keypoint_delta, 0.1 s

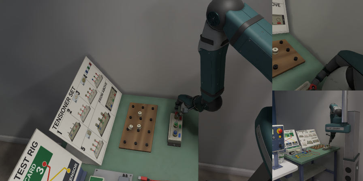R 139 885 639, -33 94 -7, -21 0 98, 2, tips 16 34 124, 16 58 126, 7 44 66. Camera 1824, -5 75 66, 100 6 0

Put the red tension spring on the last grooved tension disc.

R500508500499500505501500496t501505499i501495499m500500500
